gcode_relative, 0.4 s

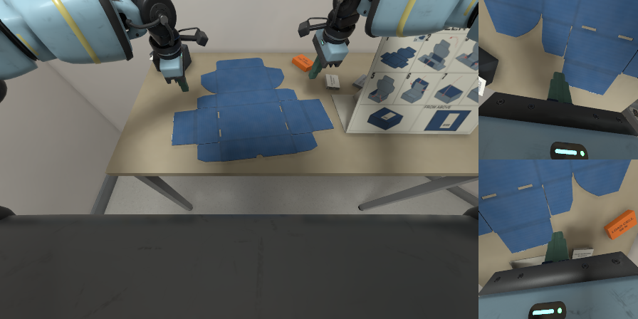R 702 -248 107, 17 2 -99, 98 13 17, 0. L 643 174 104, 18 2 -98, -98 -12 -18, 0. Base. Head 0 62. Camera 200 0 444, 47 0 -88, 0 -100 0

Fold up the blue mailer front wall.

T1 G91 G1 X10.2 Y-4.3 Z-60.8
T2 G91 G1 X15.3 Y4.2 Z-57.5 A0.0 B0.0 C0.0 S0.5
